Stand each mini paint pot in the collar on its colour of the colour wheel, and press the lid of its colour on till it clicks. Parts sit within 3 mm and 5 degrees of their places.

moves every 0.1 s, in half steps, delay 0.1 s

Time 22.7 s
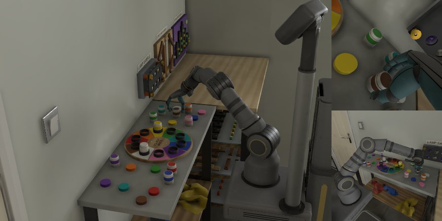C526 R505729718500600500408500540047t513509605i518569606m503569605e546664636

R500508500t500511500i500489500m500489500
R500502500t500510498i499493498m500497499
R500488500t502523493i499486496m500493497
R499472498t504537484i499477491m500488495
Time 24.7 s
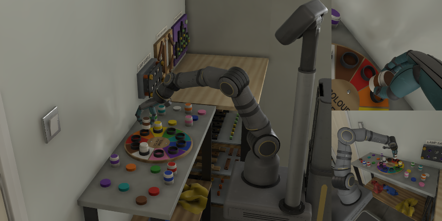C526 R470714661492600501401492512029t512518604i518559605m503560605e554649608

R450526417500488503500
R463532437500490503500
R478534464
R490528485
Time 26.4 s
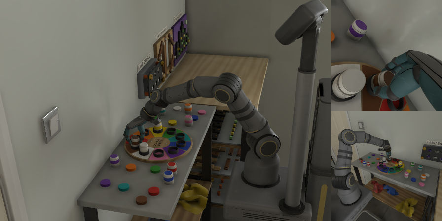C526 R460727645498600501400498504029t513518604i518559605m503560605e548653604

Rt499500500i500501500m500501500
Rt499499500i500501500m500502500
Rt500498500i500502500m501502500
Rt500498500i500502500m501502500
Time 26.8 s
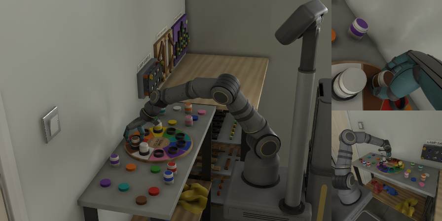C526 R461727645499600501400499504032t512516605i518561606m503562605e546654603

Rt500495500i500506500m500505500
Rt500493500i500508500m500507500
hold
hold
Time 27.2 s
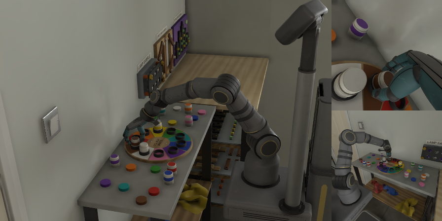C526 R461727645499600501400499504042t512512605i518566606m504566605e547654603

Rt501499500
R500500503
hold
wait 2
R501482502500498500500
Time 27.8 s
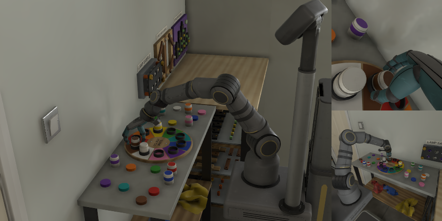C526 R461727645499600501400499504048t513509605i518569605m504570605e546654603

R499464498501494502500t500499500i500501500m500501500
R491450486499482506500
R481450471498468507500
R469462453496458508500
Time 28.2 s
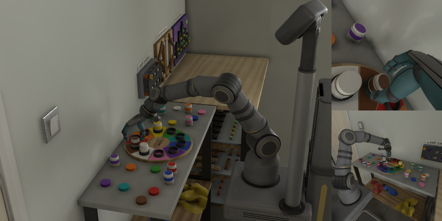C526 R460723644498600501400498500049t513508605i518570605m504570605e548653603

R459478435495454509500
R453492425496454511500
R450498424496454511500
R452502426496454511500
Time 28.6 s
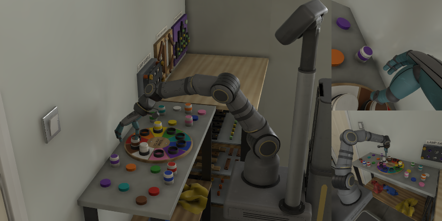C526 R454718634492600497404492474050t513508605i518570605m504571605e546654605

R453502430495456509500
R460506439495460509500
R469510450496466508500
R480512470497478505500
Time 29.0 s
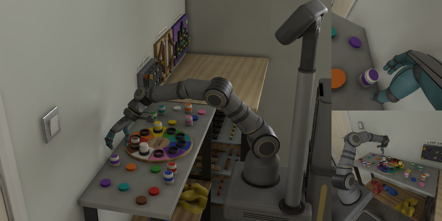C526 R445718621488599492415486450050t513508605i518570605m504571605e540659607

R489512483498488504500
R496510495
hold
hold
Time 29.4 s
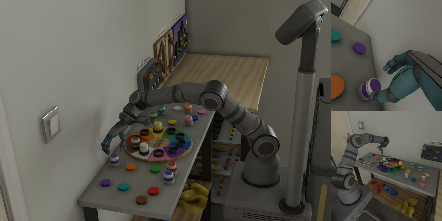C526 R442720617486599490421483441050t513508605i518570605m504571605e537661608

hold
R500520503e491508495
R499542506
R498554504
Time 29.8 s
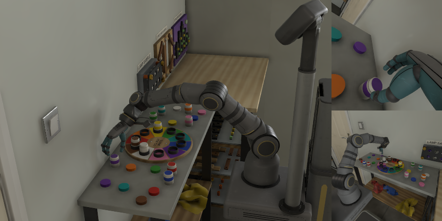C526 R442722617486598490421483441050t513508605i518570605m504571605e537662607

R500548503t500503500i500497500m500497500
R500532503t500508500i500492500m500492500
R500518503t500512500i500488500m500488500
R501508502t500511500i500489500m500489500
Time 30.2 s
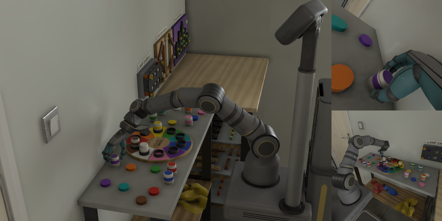C526 R442730617486598490421483441041t513512605i518566606m504566605e535664608

R500500500t500509498i499493499m500497499
R501486502t502523493i499486495m500494497
R506472501t504537484i499477491m500489495
R525454502499506498500t505539482i499475490m500487495
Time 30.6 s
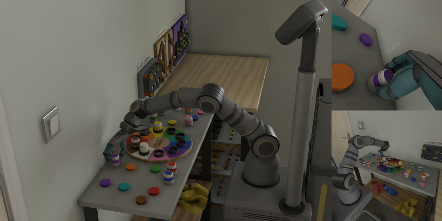C526 R442730617486598490421483441030t513518604i518560605m504561605e534664608

R553448505500510497500t505539482i499473490m500486496
R587452508502518496500m501485495
R614462509503522495500t504537483m501486496
R628476514502526493500t503533486i500477492m501488496
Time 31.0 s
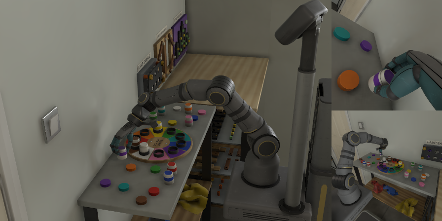C526 R452722618487599491417484447028t513519604i517560605m503560605e543656606

R633486517502526493500t503529489i500480494m501490497
R634494524502526493500t502525492i499483496m501491498
R634498530504526492500t502522493i498485496m500492498
R627500540502526490500t502519495i498487497m500493498
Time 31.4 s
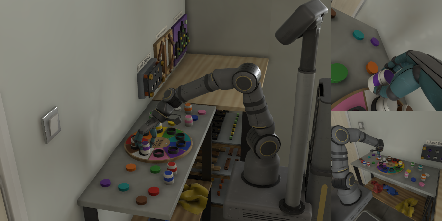C526 R476719622488599495409487461029t512519604i519560605m504560605e565645606

R616502549504526492500t502517496i499488497m500494498
R593504556502522493500t501515496i499489497
R570508554502516496500
R543514542502510496500t502521494i499487496m500493498
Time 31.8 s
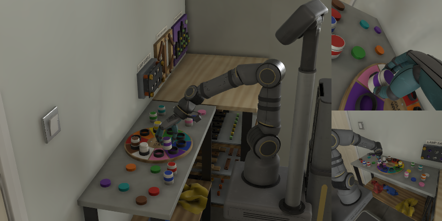C526 R495720630492600498404491475030t512518604i518560605m503560605e586643610

R523516528t503528490i499482494m500491497
R507512512500502497500t503532488i499480493m500490496
Rt504533487i500479493m501489496
hold
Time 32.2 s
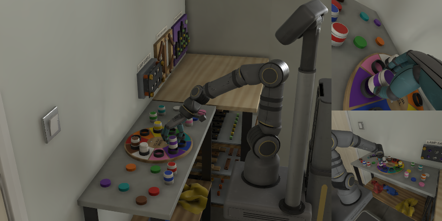C526 R499722634493600498403493478029t513518604i517559605m503559605e589643610

Rm501490497
Rt503531489i498480494
Rt502526491i498483495m500491497
R498506501501502494500t502524493i498485496m500492498
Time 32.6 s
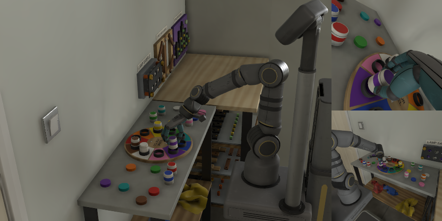C526 R499722634493600498403493478028t513518604i519559605m504560605e589643610

R497514500501502492500t502521494i498486496m500493498
R497516500500500497500t502520494i498487496m500494498
R500516500499500506500t502518495i499488497
R504514502499500514500
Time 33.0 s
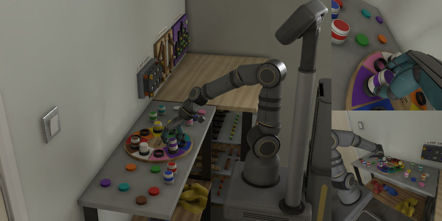C526 R499724634496600499402495478029t512518604i517560605m503560605e587643610

R507516502497500515500t502525492i500484495m501492497
R504516502t503528491i499481494m501490497
R501512502t502523494i499485496m501492498
R501506502498500501500t501508498i499495499m500497499
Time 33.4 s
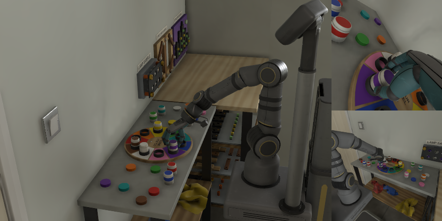C526 R500727634488599497403488479029t512518604i518560605m504560605e588643611

Rt500499500i500501500m499500500
Rt500498500i500502500m499501500
Rt500498500i500502500m500502500
Rt500498500i500502500m500502500
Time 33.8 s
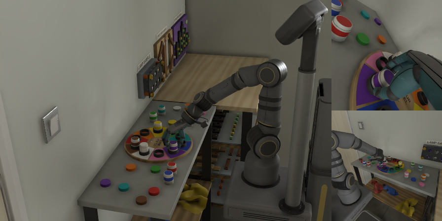C526 R500727634488599497403487479033t512516604i518562605m503562605e588643611

Rt500495500i500505500m500506500
Rt500493500i500507500m500508500
Rm501506500
hold
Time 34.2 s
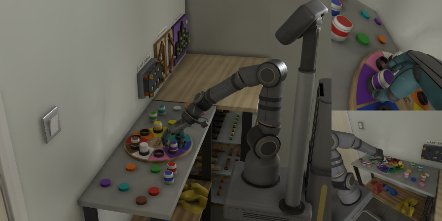C526 R500727634488599497403487479044t512511604i518568605m503568605e588643611

R498496501
R498478501
R499458496500498500500t501499500i500501500m500501500
R497448471502492499500
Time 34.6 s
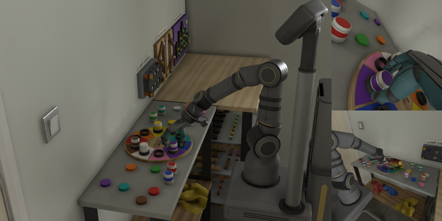C526 R500725634488599497403487479048t512509604i518570605m504570605e589643611

R494454440503484495500
R493468410505478491500t500499500
R493484391504472489500
R492496387504470489500
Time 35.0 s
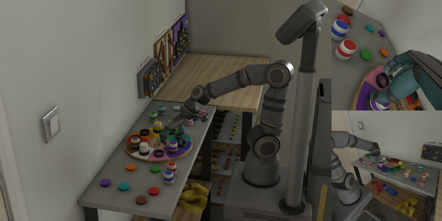C526 R499718623491600498405491469050t513508604i518570605m504571605e594644610

R494504389504470489500
R494508404502474490500
R496512423501480492500
R498516450501486494500
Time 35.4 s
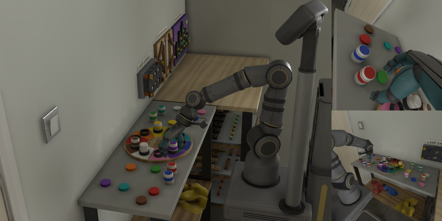C526 R498719604498600500412498453050t513508604i518570605m504571605e593644609

R498516473
R498512491
R499506498
hold
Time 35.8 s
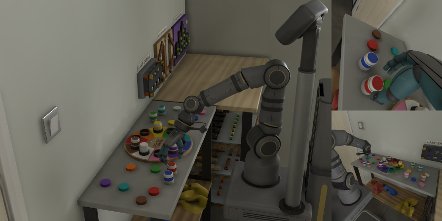C526 R498721599500600500414500449050t513508604i518570605m504571605e591643608

hold
hold
R498520504
R495538504
R495548504
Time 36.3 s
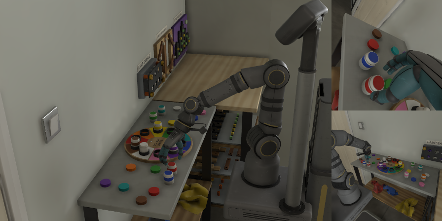C526 R498723599500600500414500449050t513508604i518570605m504571605e590643608

R497544503t500504500i500497500m500497500
R500532503t500509500i500492500m500492500
R500518500t500513500i500488500m500488500
R498508501t500508500i500491500m500491500
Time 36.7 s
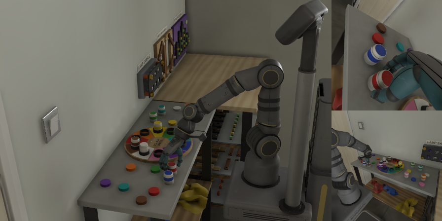C526 R498730600500600500414500449040t513513604i518566606m504566605e586643608

Rt500510498i500494499m500497499
R500488503t502524493i499486496m500494498
R500472503t504537484i499477491m500489495
R495446509500502500500t504538483i499475490m500487495
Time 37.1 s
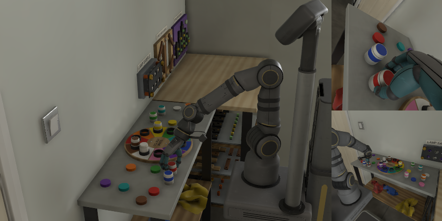C526 R498730600500600500414500449029t513519604i518561605m504561605e585643608

R488428520500504500500t504532487i499477492m500487496
R473418543498510501500t503527490i498481494m501489497
R458424568500516503500t503526491i498482495
R446442591498522504500t503527490
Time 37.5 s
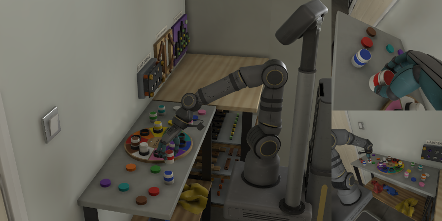C526 R495717604499600500412499452028t513520604i518560605m503561605e589643608

R439464605498526504500
R436482610499526506500t503528490i499480494
R432492613499528506500t503526491i499482494m500490497
R432498613499528506500t503524492i499483495
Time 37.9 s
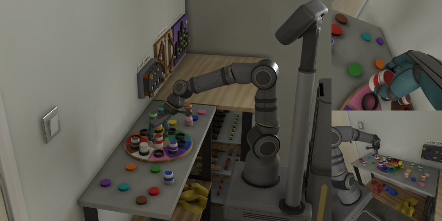C526 R484711622497600499406497466028t513520604i518560605m503561605e581643608

R432500613499528506500t502523492i499484495m501491497
R432504613499528506500t502522493i499484496
R432506613499528508500i499485496
R436516610499526508500t502523493i499484496e410534517
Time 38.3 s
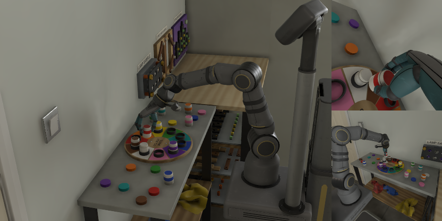C526 R472711642494600499402494483029t513519604i518560605m504561605e566645609

R441526601499524506500t502524492i499484495e417540522
R453540581501520504500e430538522
R466548556500514503500
R481546531500508503500t503528490i499481494m500490497
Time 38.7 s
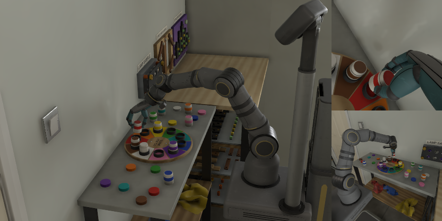C526 R462716659491600500400491496029t513519604i518560605m504561605e551652612

R492534512500504503500t503529490m500489497
R498520504t502522493i499485496m500492498
Rt502520494i499486496
Ri499487497
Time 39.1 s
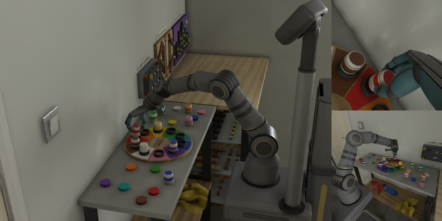C526 R461722661490599500401490499029t513519604i518560605m503561605e547654615

Rm501493498
hold
R500500500
R500506500
R500512497
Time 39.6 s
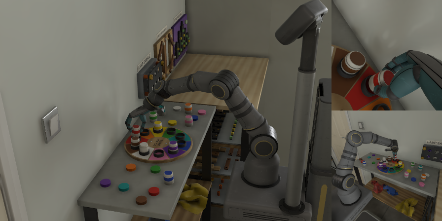C526 R461722661489599500401489499029t513519604i518560605m503561605e547654615

R499514498501500494500t501521494i499485496m501492498
R497514500501500489500
R496514501503500485500
R494516499502500483500
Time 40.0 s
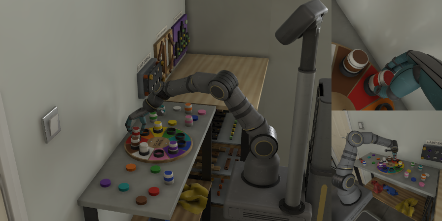C526 R461724661492600500400492499029t513519604i518560605m504561605e546655615

R497514500
R498512501t501516496i500489497m500494498
Rt500506499i500496499m500498499
R500500500t500499500i500501500m500501500
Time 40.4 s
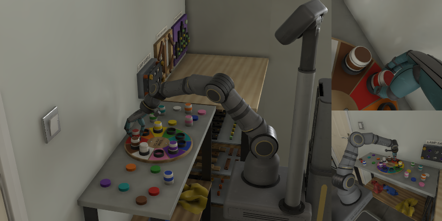C526 R460727661500600501400500499029t513519604i518560605m504561605e543657614

Rt500499500i499502500m500502500
Rt500499500i499502500m500502500
Rt500498500i500502500m500503500
Rt500494500i500505500m500505500
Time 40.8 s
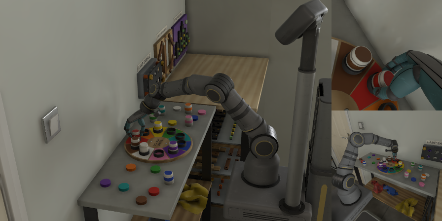C526 R460727661500600501400500499034t512517604i517562605m503563605e543657614

Rt500492500i500507500m500507500
Rm500505500
Rt500497500
R498496501
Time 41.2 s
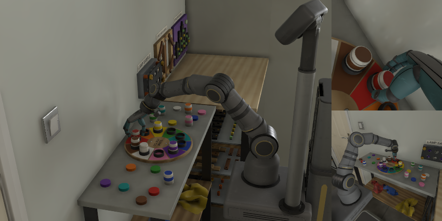C526 R460727661499600501400499499046t512510604i517569605m503569605e543657614

R498474501
R505452506t500499500i500501500m500501500
R528446531500506500500
R554456562500514500500
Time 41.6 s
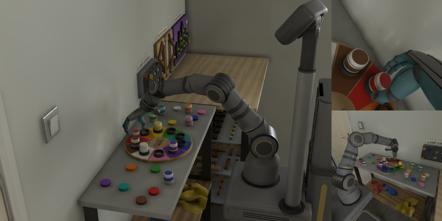C526 R460724661499600501400500499048t512509604i517570605m503570605e543657614

R575474588499520498500
R584486599499522498500
R591496604500522500500
R591498604500522500500e514498527
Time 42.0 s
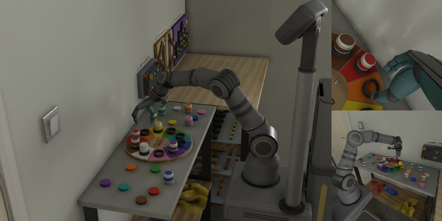C526 R471718674500600500400500509050t512508604i517570605m503571605e548654617

R592500605500522500500e509502529
R589500605500524500500
R591500607500524500500
R591500604500524500500
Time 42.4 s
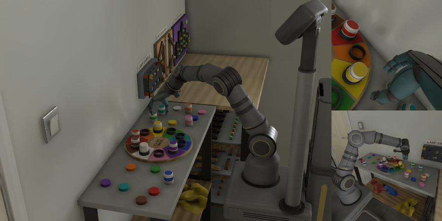C526 R487718692500600500403499522050t512508604i517570605m503571605e550654622

R592500605499522498500
R591500604499522498500
R590502602500522500500
R585504596502522499500
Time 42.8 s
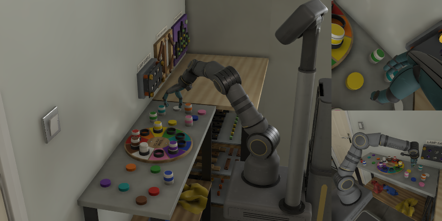C526 R504718711500600499407500536050t512508604i517570605m503571605e552657631

R572508584502520499500
R559510568502516499500
R538514546500510500500
R522516526e498518517
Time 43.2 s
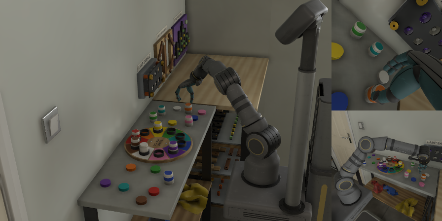C526 R517719726500600500412500547050t512508604i517570605m503571605e553662640

R509514511
hold
hold
hold
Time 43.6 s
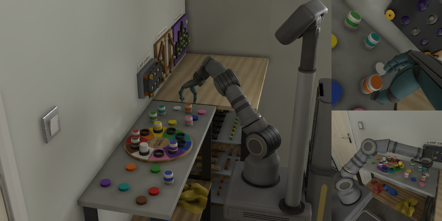C526 R520721730500600500413500549050t512508604i517570605m503571605e553664643

hold
hold
hold
R499498498
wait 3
R497520500
R496538498500502500500
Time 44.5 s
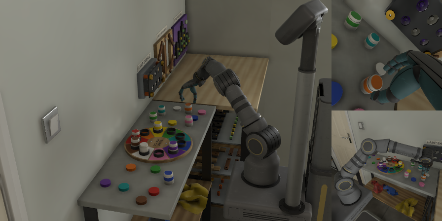C526 R520721729500600500413500549050t512508604i517570605m503571605e553664642

R496550498
R497544497t501503500i500497500m500497500
R499532498t501509500i500492500m500492500
R500518500t500512500i500488500m500488500
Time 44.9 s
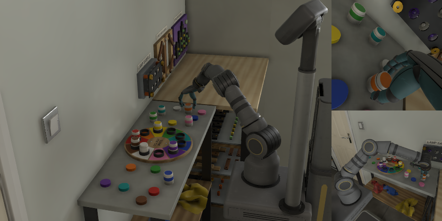C526 R519729729500600500413500550047t512509604i517569605m503569605e552665643

R498508501t500508500i500491500m500491500
Rt500510498i500494499m500497499
R500488500t502524493i500486496m500494497
R499470498t504537484i499477491m500489495
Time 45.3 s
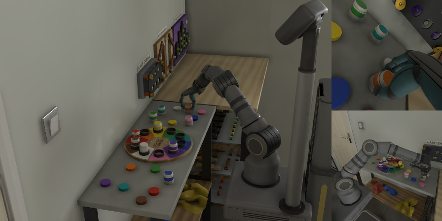C526 R519731729500600500413500550031t513518604i518561605m503561605e552666643

R494442492501498502500t505538482i499475490m500487495
R483424483t505538482i499473490m501485495
R464418460501496502500
R443424438501496502500t504537483i501474490
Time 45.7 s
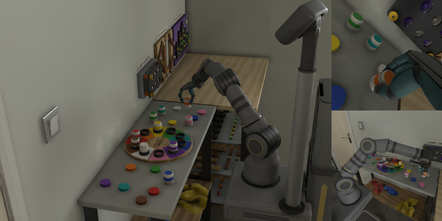C526 R518721727499600500413499549028t514520604i515560605m502561604e553663641

R426444416503494503500t502534485i503476492m501487496
R415464407502492506500t501530488i503479493m501489497e495462429
R413482401502492506500t500527490i501482494m501490497
R410492401501492504500t500524492i500484495m501491497
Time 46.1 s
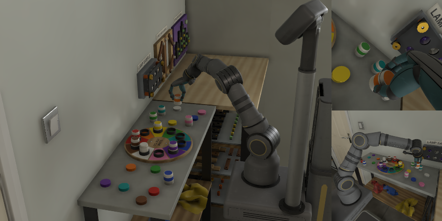C526 R505712713497600502411497545028t514520604i518560605m503561605e553656630

R410498401501492504500t500521493i500486496m501492498
R410500401501490504500t500520494
R410502401502490506500t500519494i499488497
R410504401502492506500i499487497
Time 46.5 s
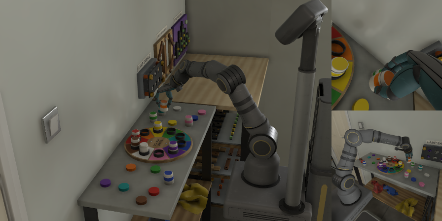C526 R489711695494600503409494541029t512519604i519559605m503561605e553652620

R414516402501492504500t502522493i499486496
R419526408501492504500t503526491i499483495m501489497
R436540429t504529489i499481494m501488496
R454548450500496503500t504531489i499479494m500487496
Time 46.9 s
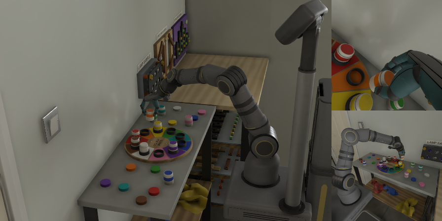C526 R474714679491600503407491536028t512519604i518559605m504561605e553650614

R476544474m500487496
R490534488i498481494e487508497
R497520497t504528490i497483494m500488496
Rt504524492i498486495m500490497
